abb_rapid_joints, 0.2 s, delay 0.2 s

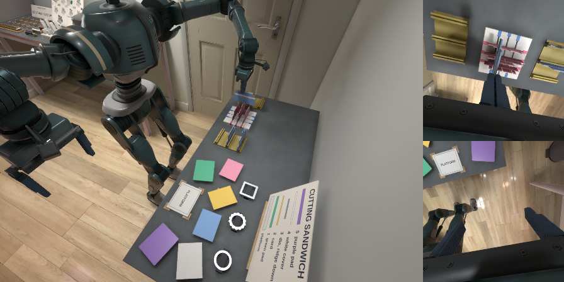R joints 44 113 -35 110 110 -95 6, 281 -506 1131, 0 0 -100, 0 -100 0, 110. L joints 102 44 -114 100 -84 73 -127, 471 213 959, 0 0 -100, 0 -100 0, 1. Torso joints 437. Base. Camera 683 -596 1513, -28 60 -75, 90 43 0
T_ROB_R: MoveAbsJ [44.4,113.5,-34.6,110.1,109.8,-95.3,6.0], vmax, fine, tool0;
T_ROB_R: g_MoveTo 110.0;
T_ROB_L: MoveAbsJ [101.9,44.1,-114.2,99.9,-84.1,73.1,-126.7], vmax, fine, tool0;
T_ROB_L: g_MoveTo 1.0;
Set_torso [437.4];
Set_base [0.0,0.0,0.0];

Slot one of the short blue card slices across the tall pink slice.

T_ROB_L: MoveAbsJ [100.6,43.7,-114.6,99.4,-85.0,71.9,-126.6], vmax, fine, tool0;
T_ROB_L: g_MoveTo 0.1;
